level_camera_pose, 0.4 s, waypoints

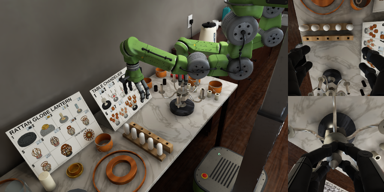R 193 717 1106, 3 100 -4, 5 4 100, 0, tips 20 -3 146, 18 8 148, -18 2 145, -18 -4 147. L -86 596 847, 0 100 0, -72 0 69, 100, tips 18 58 147, 18 -58 147, -18 -58 147, -18 58 147. Base. Camera 923, -5 58 81, 100 8 0
R548679527503600496505504600000t500500500i500500500m500500500r500500500 L478649462500600500428500569100t500500500i500500500m500500500r500500500 B500500500

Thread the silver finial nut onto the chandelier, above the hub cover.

R549680526499600496583503556000t498509495i500482491m500488494r500514492 L478649462499600500428500569101
